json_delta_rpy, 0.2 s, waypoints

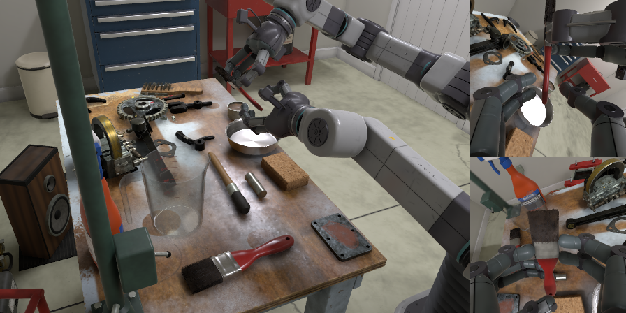R 666 -418 235, 73 22 -64, 0 -95 -32, 27, tips 0 -24 129, 12 20 130, -12 20 130. L 617 -397 199, 10 -97 -21, -73 -21 65, 30, tips 0 24 145, 12 -23 147, -12 -23 147. Camera 968 273 572, -34 -75 -56, -92 40 3

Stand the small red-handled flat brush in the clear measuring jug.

{"right": {"position": {"x": 0.0, "y": 0.1, "z": 0.1}, "grip": 0.09, "thumb": {"thumb_x": 0.0, "thumb_y": 3.2, "thumb_z": -1.2}, "index": {"index_x": 0.0, "index_y": -2.3, "index_z": -0.1}, "middle": {"middle_x": 0.0, "middle_y": -2.5, "middle_z": -0.2}}, "left": {"position": {"x": 2.1, "y": -1.2, "z": -3.6}, "grip": 0.17, "thumb": {"thumb_x": 0.0, "thumb_y": -4.0, "thumb_z": 0.0}, "index": {"index_x": 0.0, "index_y": 5.0, "index_z": 0.0}, "middle": {"middle_x": 0.0, "middle_y": 5.0, "middle_z": 0.0}}}
